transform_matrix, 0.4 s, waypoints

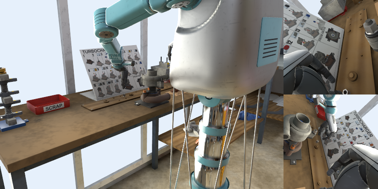R 398 -215 202, 0 0 -100, 70 72 0, 17, tips 15 25 124, 16 69 126, 6 44 74. L 539 48 71, -1 0 -100, -64 77 1, 10, tips 15 -29 124, 15 -65 125, 7 -43 74. Base. Camera -438 827 406, 70 -65 -30, -68 -73 0
right matrix: -0.717 0.697 0.002 0.398 0.697 0.717 -0.003 -0.215 -0.004 -0.001 -1.000 0.202; gripper: 0.017; thumb: 0.015 0.025 0.124; index: 0.016 0.069 0.126; middle: 0.006 0.044 0.074
left matrix: -0.770 -0.638 -0.006 0.539 -0.638 0.770 0.002 0.048 0.003 0.006 -1.000 0.071; gripper: 0.010; thumb: 0.015 -0.029 0.124; index: 0.015 -0.065 0.125; middle: 0.007 -0.043 0.074
base: 0.000 0.000 0.000

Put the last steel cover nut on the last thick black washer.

right matrix: -0.718 0.697 0.002 0.398 0.696 0.718 -0.003 -0.215 -0.004 -0.001 -1.000 0.202; thumb: 0.015 0.024 0.124; middle: 0.006 0.044 0.075
left matrix: -0.765 -0.645 0.001 0.544 -0.645 0.765 0.004 0.050 -0.004 0.002 -1.000 0.052; middle: 0.007 -0.043 0.073
